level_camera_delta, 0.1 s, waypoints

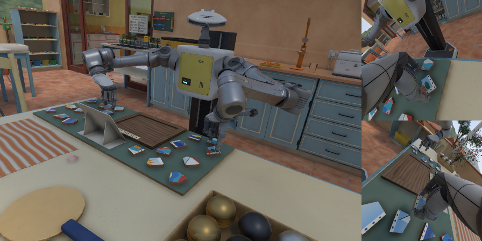R -306 366 1035, 4 100 -5, 73 -6 -68, 26, tips 13 20 134, 16 76 135, 7 47 72, -11 45 64. L 161 389 771, 0 100 2, 21 2 -98, 45, tips 12 -9 134, 16 -93 135, 6 -47 80, -11 -43 72. Base. Camera 444, 3 37 93, 100 -8 0

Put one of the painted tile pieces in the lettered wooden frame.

R524500509501468498485t500506499i501494499m500500500r500500500 L500500500500498500500t499501500i500500500m500500500r500500500 B500500500
